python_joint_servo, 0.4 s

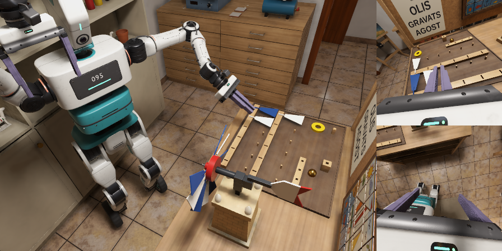R joints 166 23 -124 73 -27 115 -136, 331 -172 516, 0 0 -100, 0 -100 0, 128. L joints 86 87 -99 118 29 -50 67, 550 480 138, 79 26 -56, 23 -97 -12, 9. Torso joints 377. Base. Camera 1049 -259 888, -58 44 -69, 66 75 -8
right.servo_j([2.891, 0.401, -2.156, 1.279, -0.477, 2.011, -2.381])
right.gripper.move(0.128)
left.servo_j([1.498, 1.517, -1.725, 2.053, 0.506, -0.878, 1.164])
left.gripper.move(0.009)
torso.move(0.377)
base.move(0.000, 0.000, 0.000)

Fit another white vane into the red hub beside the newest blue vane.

right.servo_j([2.891, 0.401, -2.156, 1.280, -0.477, 2.011, -2.381])
left.servo_j([1.444, 1.569, -1.728, 1.849, 0.818, -0.726, 0.994])
left.gripper.move(0.010)
